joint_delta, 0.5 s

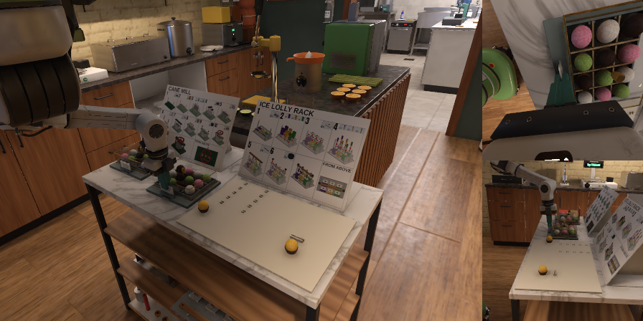R joints -98 72 110 93 -66 -67 71, 641 326 877, 8 7 -99, 96 27 9, 2. Torso joints 547. Base. Camera 279 -555 1450, 55 69 -47, 77 -64 -4

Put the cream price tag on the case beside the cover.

R506499502496494490499498 B500500500
